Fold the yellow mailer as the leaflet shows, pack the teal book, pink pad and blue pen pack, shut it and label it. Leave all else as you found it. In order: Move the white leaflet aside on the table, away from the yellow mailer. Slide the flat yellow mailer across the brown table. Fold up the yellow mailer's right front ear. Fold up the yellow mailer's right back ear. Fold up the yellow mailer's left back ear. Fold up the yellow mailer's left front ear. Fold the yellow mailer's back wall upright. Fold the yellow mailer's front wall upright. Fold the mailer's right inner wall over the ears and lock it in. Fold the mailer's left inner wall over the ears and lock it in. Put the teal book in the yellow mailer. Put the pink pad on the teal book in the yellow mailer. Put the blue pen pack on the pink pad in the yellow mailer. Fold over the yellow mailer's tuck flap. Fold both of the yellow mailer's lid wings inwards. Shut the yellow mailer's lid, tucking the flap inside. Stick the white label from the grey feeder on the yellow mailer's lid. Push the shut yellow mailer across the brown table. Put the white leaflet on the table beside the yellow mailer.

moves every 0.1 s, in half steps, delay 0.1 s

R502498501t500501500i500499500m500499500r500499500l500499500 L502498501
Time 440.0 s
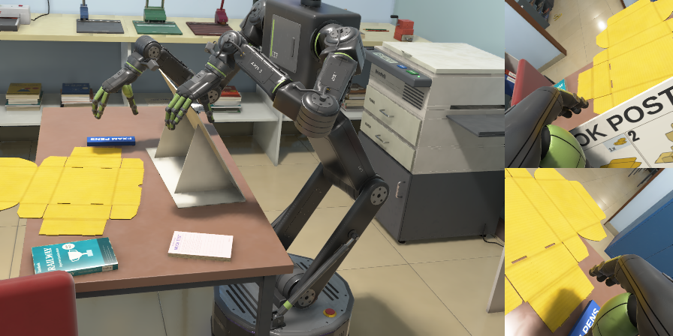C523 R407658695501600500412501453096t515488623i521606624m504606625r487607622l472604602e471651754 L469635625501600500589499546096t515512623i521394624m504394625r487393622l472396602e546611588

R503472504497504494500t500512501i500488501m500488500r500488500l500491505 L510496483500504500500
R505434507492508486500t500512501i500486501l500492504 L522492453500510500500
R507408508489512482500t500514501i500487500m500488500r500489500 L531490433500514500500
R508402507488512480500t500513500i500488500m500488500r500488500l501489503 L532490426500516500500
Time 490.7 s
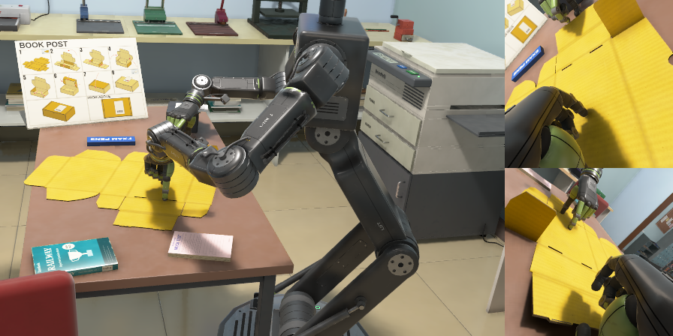C523 R455682706486593465467463414028t516516607i517575608m506543574r490540566l479539559e540643753 L453687629499600500518501402054t514501624i514406625m506457574r490460566l479461559e498632543

R496472462512500494500 Lt502494501i501502501
R499480466514500493500t502504499 Lt502493501
R500494490518500491500t502503499 Lt502492501
R497504516520502491500 L506522494
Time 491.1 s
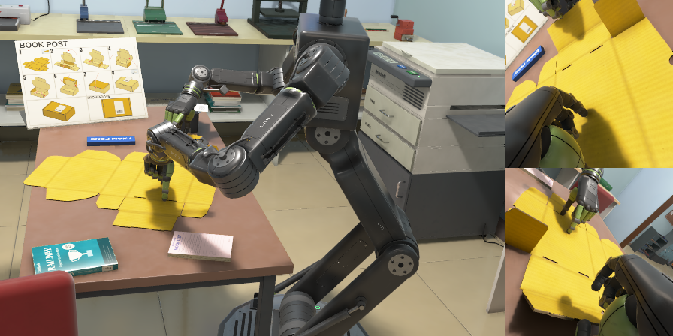C523 R455676701489596474465472411024t517520606i517575608m506543574r490540566l479539559e537640755 L453687628499600501518501402054t514501624i514407625m506457574r490460566l479461559e498632543

R479506533520502491500t500500501 L506504494t503492501i502503501
R459506534516500493500t498498501 L500484496i502505501
R431504517t498497501 L472474499t503494500
R412502497 L442476500t500500499i500501500
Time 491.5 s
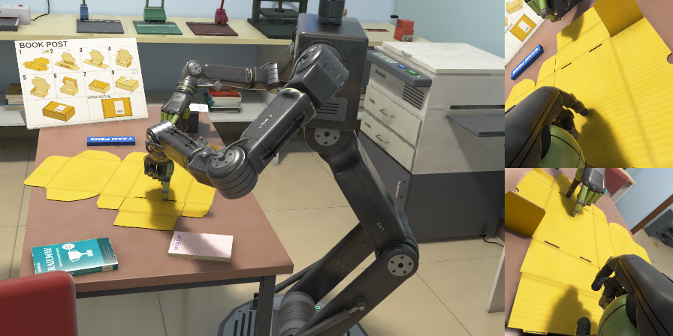C523 R451678707495599487464487408024t518521606i517575608m506543574r490540566l479539559e530637755 L453686627500600500518500402047t516495625i516408626m506457574r490460566l479461559e498632542

R409504472 L420486501t498504499i499499499
R416508453 L408494502t498505500
R430516445 L410500502i499499500
R444524448 L426508501
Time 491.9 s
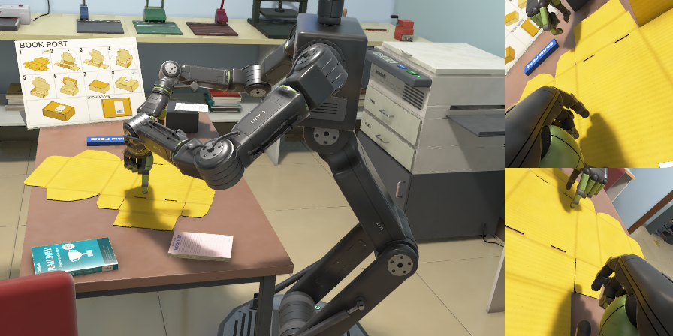C523 R432680702496599488464487408026t516519606i517575608m506543574r490540566l479539559e513638744 L436683628500600500518500402048t516497624i516409625m506457574r490460566l479461559e490630550

R468536463502502502500 L456518502
R491542480 L486526501
R502538490 L502528498
R504526492 L504526498
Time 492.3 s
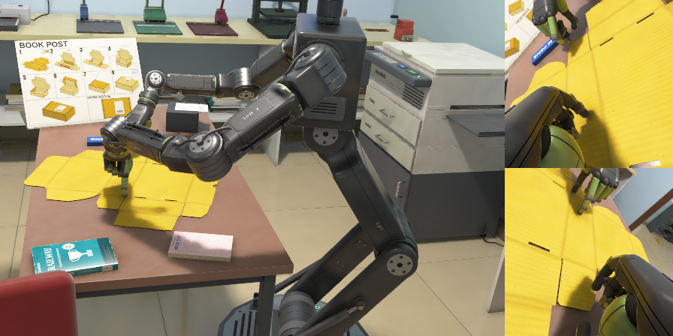C523 R423687694496599489463488408026t516519606i517575608m506543574r490540566l479539559e505639735 L425686629500600500518500402050t515498625i515409626m506457574r490460566l479461559e486630558

R500514494 L504528498
Lt500498500i500498500
R498504500 Lt500497500
Li500497500
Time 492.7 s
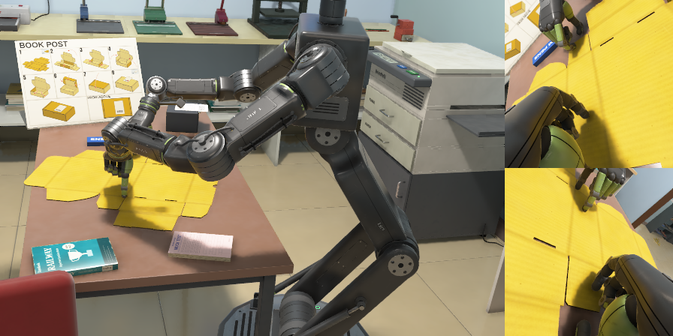C523 R424690693495599489463488408026t517519606i517575608m506543574r490540566l479539559e505640733 L425686629499600501518501402052t515500624i515410626m506457574r490460566l479461559e485630559

Lt499496500i499496499
R500504494
R499504486502498498500 Lt499495500i499495499
R499504482t499500501
R499504482502500498500 Lt499494501
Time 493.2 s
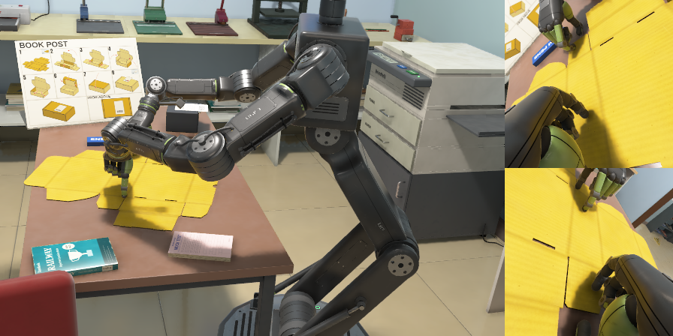C523 R424690692495599490464489408026t516519606i517575608m506543574r490540566l479539559e504640732 L425687629499600501518501402052t515500624i515410625m506457574r490460566l479461559e485630559

R499504482502500498500
R499504482 Lt499494501i499495500
R500500488488500504500
R502496492476500509500t501500500
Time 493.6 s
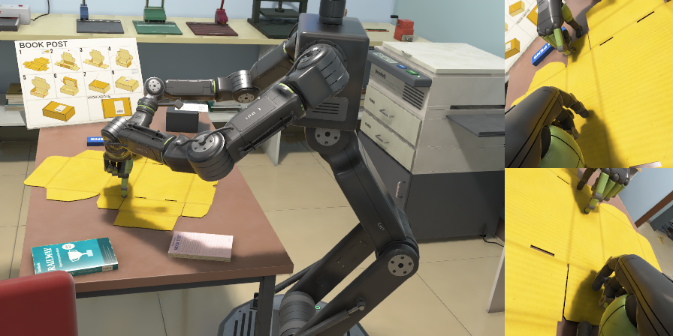C523 R424691689496600492464491407026t515518607i517575608m506543574r490540566l479539559e503640731 L425687629499600500518500402051t515500624i515409625m506457574r490460566l479461559e485630559

R502494494468500511500 Lt499493501
R500488494466500511500t502502499
R500482492467500513500t503502499 Li499494500
R500476490469500513500t503503499 Lt499492500i499493499
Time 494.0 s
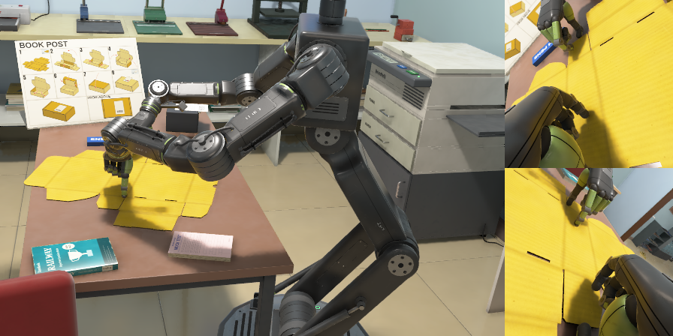C523 R423689688489596473465471411028t515517607i517575608m506543574r490540566l479539559e507643732 L425686629499600501518501402051t515500624i515410626m506457574r490460566l479461559e485630559

R501470484476500507500
R499466478488498502500t503504498
R499464468498498500500t503505498 Lt499491501
R498464458506500498500 Li500498500
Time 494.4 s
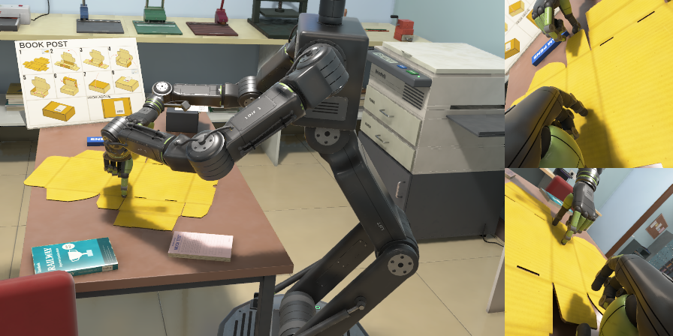C523 R423683688483589459467455417028t515516607i517575608m506543574r490540566l479539559e509645732 L425687629499600500518500402053t515500624i515406625m506457574r490460566l479461559e485630559

R498470450510502496500t503504499 Lt499490501
R498476442510502494500t502502500i500499500 Li500499500
R497488438510504494500t500502500i500496499m500500499r500500499 Lt499490501
R497498436510508494500t500503500i501494498m500500497r500500497l500500498 Li501500500
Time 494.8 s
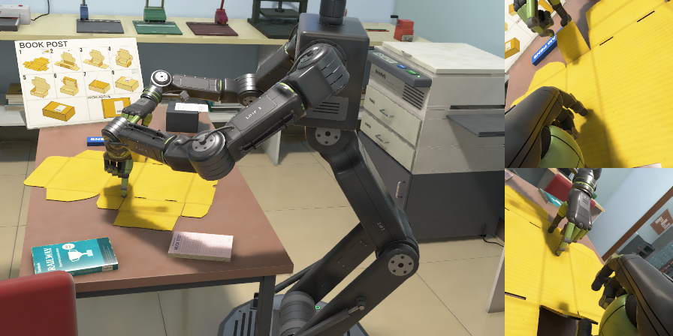C523 R423674681485592465466462414023t517521605i517575608m506543574r490540566l479539559e508643732 L425687629499600500518500402053t514499624i514405625m506457574r490460566l479461559e485630559

R498512438508514494500t500503500i501494498e497506486 Lt500490501i501501500
R496524442506518496500t500503501i501494499m500500497r500500497l500500497 Li501503501
R496534450504520498500t500502501i500495499m500500497r500500497 Li501504501
R496530454500520500500t500504500i500496500m500500497l500501498
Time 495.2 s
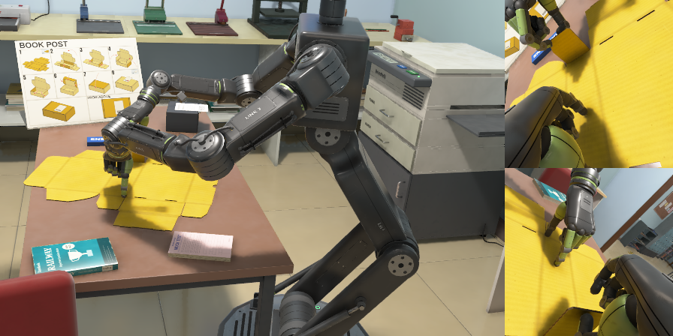C523 R422675669486595473457469415015t517526605i518568606m506544571r490540563l479539557e506643729 L425687629499600499518499402053t515498624i515404625m506457574r490460566l479461559e485630559

R499536464500522500500t500501501i500499501r500501498 Li500505501
R499540468502522500500t501501501i500499501r500501500
R499542476504522500500t501502500i500498500 Li500506501
R499542484504520498500t501504499i501496499m500500501
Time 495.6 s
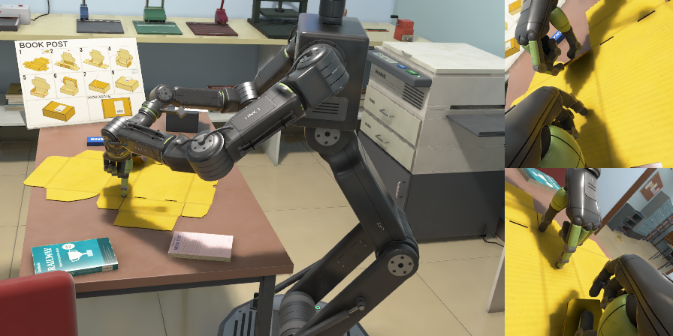C523 R421682661483596476444470423010t517529605i518564606m506544568r490541561l478540555e509648724 L425687629499600500518500402053t515499624i515405625m506457574r490460566l479461559e485630559

R500526492502512498500t501505499i501496499 Li501507500
R498506498t500503500i500497500m500500499r500501499l500500499
R498482506t500498502i499503502m500500502r500500502l500500502 Lt499489500i501508500
R499460514500496500500t500495502i499505502
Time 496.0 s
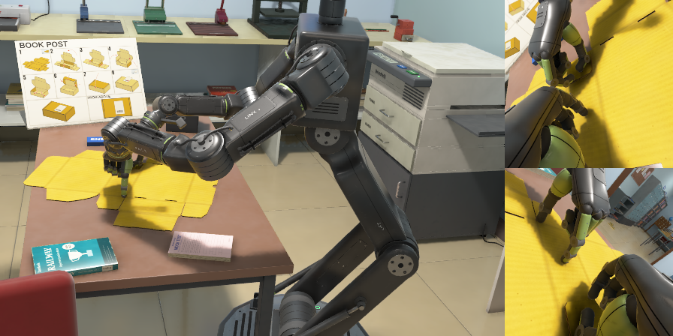C523 R421688659482596479436472428004t518533605i519560605m506543569r490541561l478540555e511650721 L425687629499600500518500402053t515500624i515406625m506457574r490460566l479461559e485630559

R501448518502494500500t500494502 Lt499488500i501509501
R503444518502492500500t500493501i500504500m500500502r500500502l500500502 Lt499487501
R503442518502492498500t500497500m500500504 Li501510502
R505438520504490496500t499497499i499505500m500500503r500500502 Lt499486501
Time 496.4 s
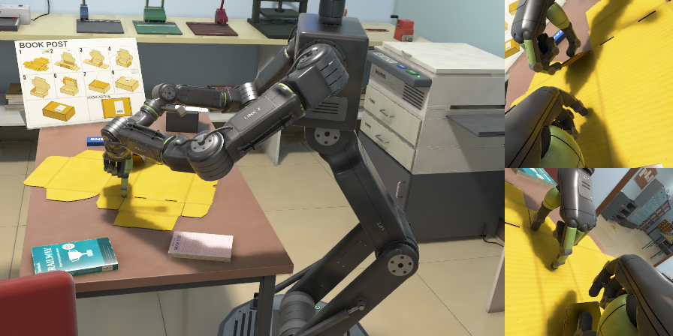C523 R422678662483596480439473425013t517527607i518565607m506543571r490541564l478540557e509648725 L425687629499600500518500402054t515500624i515406624m506457574r490460566l479461559e485630559

R507438522508488494500
R507440520508486494500r500499501l501499501 Lt499486501i501510501
R504462512 Li501511501
R502486504 L508528492i500511501
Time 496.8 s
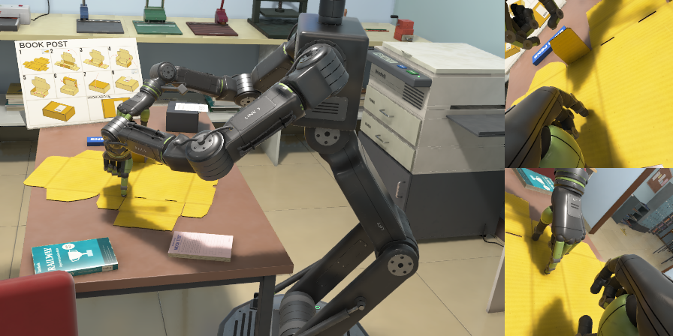C523 R423665667487598482445478419018t517524606i517570607m506543574r490541566l478540559e504641730 L425686629499600500518500402050t515497624i515407625m506457574r490460566l479461559e485630559

Lt499492500
hold
Lt500493500
hold
